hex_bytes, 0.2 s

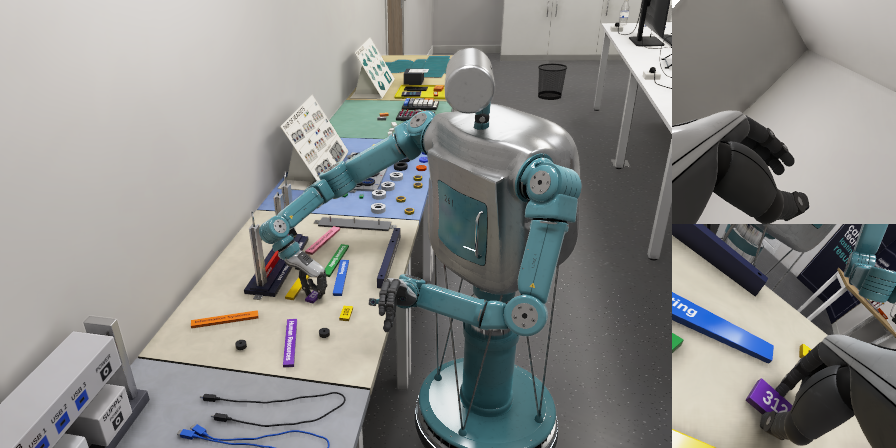R -124 990 1446, 0 100 -1, 87 -1 -50, 12, tips 15 27 124, 16 64 125, 6 44 72. L 59 785 1038, -26 17 -95, 6 98 17, 32, tips 14 -23 125, 21 -70 125, 4 -70 125. Base. Camera 1005, -3 47 88, 100 6 0

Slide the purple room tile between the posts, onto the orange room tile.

7FC8027AB800800800FFF80080E7FD8047F27F98018027DE800800800800800800AA9800800800800800800800800800800800800
